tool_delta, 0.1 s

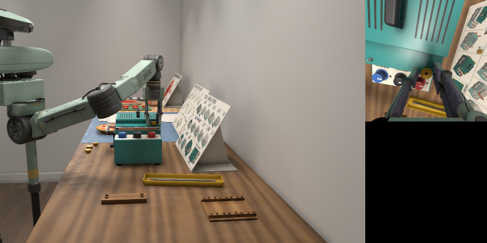R -120 299 1485, 0 100 0, 94 0 33, 34. Base. Camera 473, 0 20 98, 100 -2 0

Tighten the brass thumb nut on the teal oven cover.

R499500500500500436500 B500500500
